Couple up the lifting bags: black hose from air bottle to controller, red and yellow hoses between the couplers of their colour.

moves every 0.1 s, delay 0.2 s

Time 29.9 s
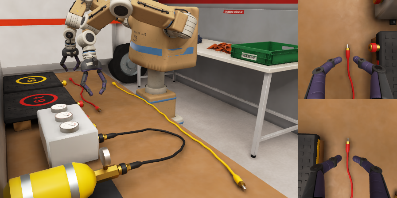C520 R384592625484594530588499548026t500478645i500521646e408495646 L444592517518594471414501449027t500522645i500479645e475498521

R498517508 L504518496t500503501i500494502
R499513505 L504515496
R500509503e497512501 L504510496t500504501i500494502
R500505502e497512502 L503506497
R501502501 L502502499
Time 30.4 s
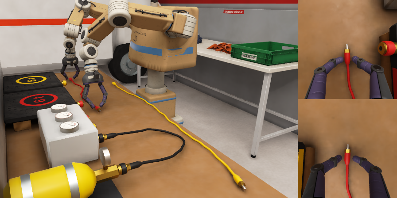C520 R381606631484594530588500548027t500478646i500521646e404503649 L445605516517594470413500451024t500521645i500480646e473507520

hold
hold
Rt500505500i500496500 Lt500496500i500504500
hold
Rt500505500 Lt500496500
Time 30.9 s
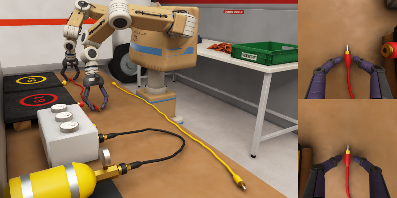C520 R381607632484594530588500548027t500478646i500522646e403506650 L445607515517594470413500451028t500523646i500479646e473508519

Rt500505500i500496500 Lt500496500i500504500
Rt500505500i500496500 Lt500496500i500504500
Rt500505500i500496500 L502500500t500496500
Rt500505500i500496500 Lt500496500i500504500
Rt500501500i500499500 Lt500496500i500504500
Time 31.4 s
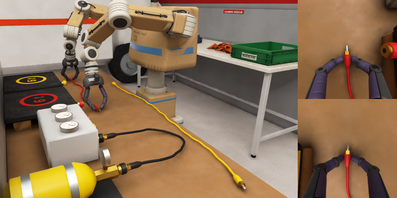C520 R381607632483594529588501548015t500484646i500516646e403506650 L445607515516594470413499451016t500517646i500484646e473508519

Rt500513494i500481492 Lt500495498i500508497
Rt500525486i500465479 Lt500482491i500526486
Rt500533479i500456468 Lt500471483i500540473
Lt500469481i500543469
R502498501t500531481
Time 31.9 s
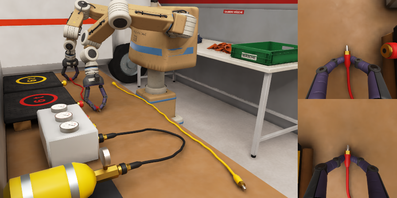C520 R381607632483594530588500548010t500487645i500514646e403506650 L445607515516594470413499451011t500514645i500486645e473508519

R502493501 L502493500i500542470
R502485500t500528484i500459472 L502486500t500473485i500539475
R502474499t500523488i500465479 L501475500t500478488i500533481
R502465500t500517492i500473486 L502466500t500484493i500525488
R502461500t500513495i500478490 L502462500t500487495i500521491
